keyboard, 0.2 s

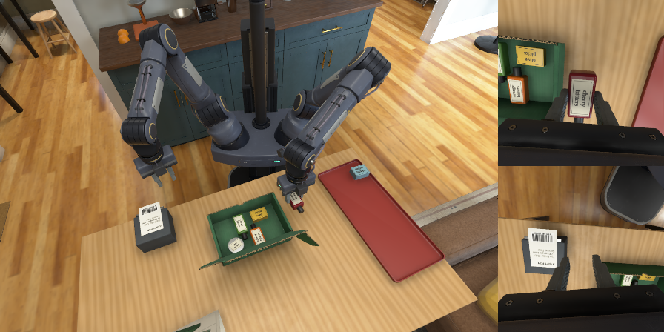R -316 689 500, 0 100 2, 87 -1 49, 35. L 105 778 472, 0 100 0, 93 -1 37, 39. Base. Camera 901, -5 78 62, 100 6 0

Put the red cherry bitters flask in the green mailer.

L> a46 r2 s34 e1 x6
